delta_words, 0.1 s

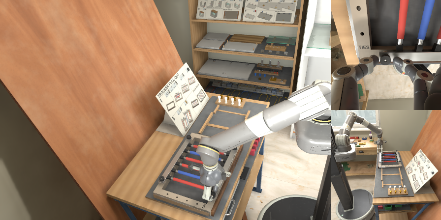R 73 1116 912, 2 100 4, 49 -5 87, 32, tips 0 -28 176, 30 124 158, 0 26 178, -30 120 161. Base. Camera 2060, -7 58 81, 99 12 0

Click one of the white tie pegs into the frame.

R right 1 up 19 close 12t500506498i500498501m500491497r500502498 B500500500
